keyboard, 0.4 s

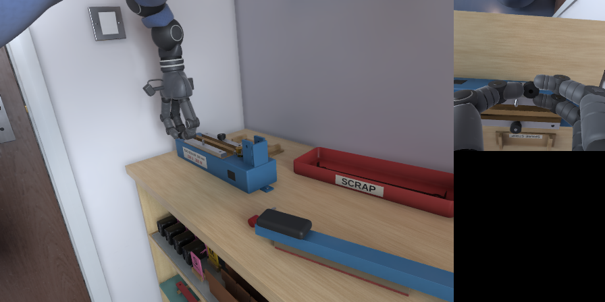R -143 237 778, 0 100 0, -58 0 81, 13, tips 0 -19 158, 15 16 160, -15 16 160. Camera 339, -3 35 94, 100 10 0

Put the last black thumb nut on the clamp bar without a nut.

> d46 f8 w7 x13 thumb 0 2 0
